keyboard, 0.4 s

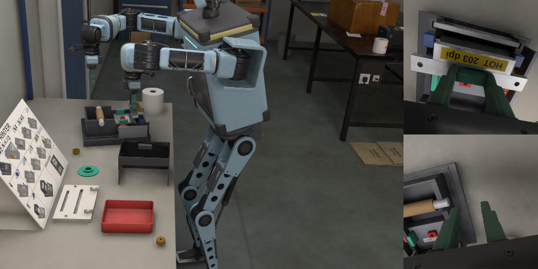R -434 758 2037, 0 100 1, -26 0 97, 30. L -242 823 1942, 0 100 0, 27 0 -96, 39. Base. Camera 959, 3 44 90, 100 -7 0

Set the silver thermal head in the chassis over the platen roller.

L> d1 f12 x10
